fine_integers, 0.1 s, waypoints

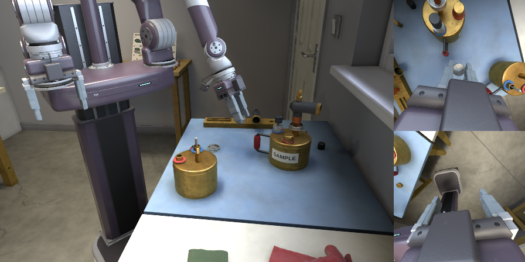R 289 -221 272, 0 0 -100, 0 -100 0, 94. L 410 268 153, 43 10 -90, 23 -97 0, 28. Base. Camera 997 -321 486, -74 52 -42, 59 80 -5
28875,-22068,27224,31387,-9,42,9400,41001,26838,15284,-29881,-3440,-7020,2846,0,0,0

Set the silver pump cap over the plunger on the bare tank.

28872,-22026,27235,31405,2,-16,9400,41123,25187,15601,-30058,-2742,-7040,2,71,-18,8
